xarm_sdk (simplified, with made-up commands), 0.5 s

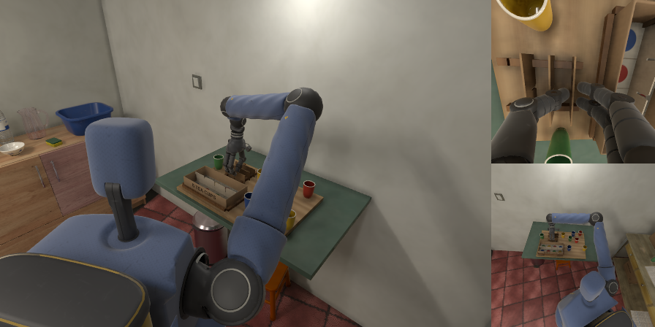R 844 -27 71, -7 3 -100, -89 45 8, 12, tips 0 -18 176, 15 17 178, -15 16 178. Camera -330 -344 803, 85 19 -49, 23 -97 2
arm.set_servo_cartesian([844.0, -27.1, 71.4, 175.5, -0.1, -117.0])
arm.set_gripper_position(66)
arm.move_thumb(0.0, -17.9, 176.1)
arm.move_index(15.2, 16.6, 177.6)
arm.move_middle(-15.2, 16.5, 177.7)

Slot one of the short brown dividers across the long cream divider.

arm.set_servo_cartesian([844.1, -27.1, 71.6, 175.4, -0.1, -117.0])
arm.set_gripper_position(0)
arm.move_thumb(0.0, -10.6, 176.1)
arm.move_index(15.2, 9.6, 177.7)
arm.move_middle(-15.2, 9.5, 177.8)
